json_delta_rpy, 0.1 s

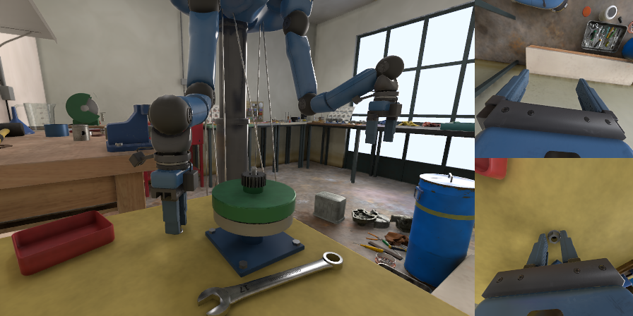R 474 -441 19, 0 0 -100, -80 60 0, 27. L 493 237 163, 0 0 -100, 0 100 0, 94. Base. Camera 906 -533 248, -86 47 -20, 48 88 1

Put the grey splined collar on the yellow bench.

{"right": {"position": {"x": 0.7, "y": -0.1, "z": 10.3}, "rotation": {"roll": 0.0, "pitch": 0.0, "yaw": -3.5}}}
